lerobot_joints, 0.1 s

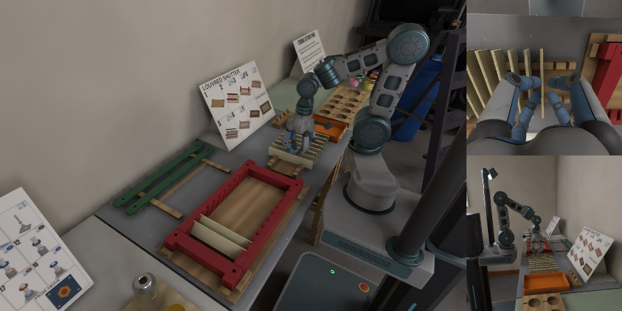R joints 67 -77 -11 141 -1 50 -34, 349 -108 82, 0 1 -100, 70 71 1, 24, tips 0 -21 158, 21 0 157, 0 21 157, -21 0 157. Torso joints 583. Base. Camera 84 774 696, 43 -68 -59, -84 -54 1
{"j1.pos": 66.7, "j2.pos": -76.8, "j3.pos": -11.4, "j4.pos": 141.1, "j5.pos": -1.1, "j6.pos": 50.0, "j7.pos": -34.3, "grip.pos": 15, "thumb_x.pos": 0.0, "thumb_y.pos": -21.5, "thumb_z.pos": 157.6, "index_x.pos": 21.2, "index_y.pos": 0.0, "index_z.pos": 157.2, "middle_x.pos": 0.0, "middle_y.pos": 21.4, "middle_z.pos": 157.1, "ring_x.pos": -21.0, "ring_y.pos": 0.0, "ring_z.pos": 157.5, "t1.pos": 582.8, "forward.pos": 0.0, "left.pos": 0.0, "turn_left.pos": 0.0}

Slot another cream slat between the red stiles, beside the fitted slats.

{"j1.pos": 66.6, "j2.pos": -76.9, "j3.pos": -9.9, "j4.pos": 142.5, "j5.pos": -0.1, "j6.pos": 47.1, "j7.pos": -35.0, "grip.pos": 15, "thumb_x.pos": 0.0, "thumb_y.pos": -21.6, "thumb_z.pos": 157.1, "index_x.pos": 21.9, "index_y.pos": 0.0, "index_z.pos": 157.1, "middle_x.pos": 0.0, "middle_y.pos": 21.7, "middle_z.pos": 157.2, "ring_x.pos": -21.1, "ring_y.pos": 0.0, "ring_z.pos": 157.4, "t1.pos": 582.8, "forward.pos": 0.1, "left.pos": 0.0, "turn_left.pos": 0.0}
